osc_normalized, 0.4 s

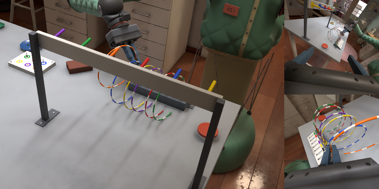R 676 -251 897, 37 67 -64, 89 -45 5, 8. L 698 305 1022, 17 -91 -37, -95 -25 18, 110. Camera 1531 101 1494, -73 -27 -62, -40 91 8

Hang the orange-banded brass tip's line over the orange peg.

[0.162, 0.045, 0.292, -0.171, -0.141, -0.383, 1.00, 0.000, 0.002, 0.000, 0.000, 0.000, 0.000, -1.00]
